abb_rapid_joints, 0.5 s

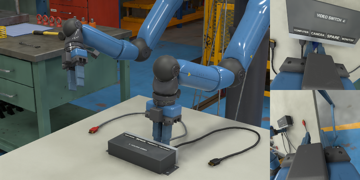R joints 9 30 90 35 -100 1, 657 -174 110, 33 52 -79, 15 -85 -50, 36. L joints 2 33 79 -1 -107 8, 638 237 31, 8 1 -100, 17 -99 0, 19. Torso joints 643. Camera 1424 1036 594, -61 -71 -33, -75 66 -1
T_ROB_R: MoveAbsJ [8.5,29.8,90.2,34.9,-99.9,0.5], vmax, fine, tool0;
T_ROB_R: g_MoveTo 36.1;
T_ROB_L: MoveAbsJ [2.0,33.0,78.6,-0.6,-106.5,7.6], vmax, fine, tool0;
T_ROB_L: g_MoveTo 19.0;
Set_torso [643.4];

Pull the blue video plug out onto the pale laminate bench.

T_ROB_L: MoveAbsJ [1.5,28.6,84.6,-0.5,-109.2,8.0], vmax, fine, tool0;
T_ROB_L: g_MoveTo 0.4;
